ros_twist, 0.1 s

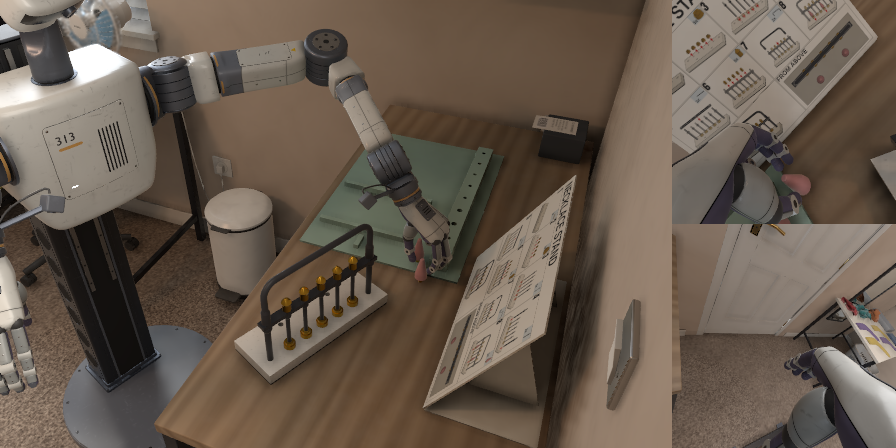R 443 -298 241, 0 0 -100, 91 -41 0, 96, tips 15 -12 123, 21 106 124, 4 106 125, -13 107 122, -28 104 102. L 633 395 58, 0 0 -100, -100 -9 0, 33, tips 14 -23 124, 24 -71 125, 7 -70 125, -10 -40 66, -21 -39 59. Base. Camera 1135 -402 897, -54 57 -62, 73 68 -1

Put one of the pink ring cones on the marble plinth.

right_twist: {linear: {x: 0.000, y: 0.000, z: 0.000}, angular: {x: 0.00, y: 0.00, z: 0.00}}
right_gripper: {position: 0.096}
right_thumb: {thumb_x: 0.000, thumb_y: 0.000, thumb_z: 0.000}
right_index: {index_x: 0.000, index_y: 0.000, index_z: 0.000}
right_middle: {middle_x: 0.000, middle_y: 0.000, middle_z: 0.000}
right_ring: {ring_x: 0.000, ring_y: 0.000, ring_z: 0.000}
right_little: {little_x: 0.000, little_y: 0.000, little_z: 0.000}
left_twist: {linear: {x: 0.003, y: -0.002, z: -0.060}, angular: {x: 0.00, y: 0.00, z: 0.00}}
left_gripper: {position: 0.033}
left_thumb: {thumb_x: 0.000, thumb_y: 0.000, thumb_z: 0.000}
left_index: {index_x: 0.000, index_y: 0.000, index_z: 0.000}
left_middle: {middle_x: 0.000, middle_y: 0.000, middle_z: 0.000}
left_ring: {ring_x: 0.000, ring_y: 0.000, ring_z: 0.000}
left_little: {little_x: 0.000, little_y: 0.000, little_z: 0.000}
cmd_vel: {linear: {x: 0.000, y: 0.000}, angular: {z: 0.00}}
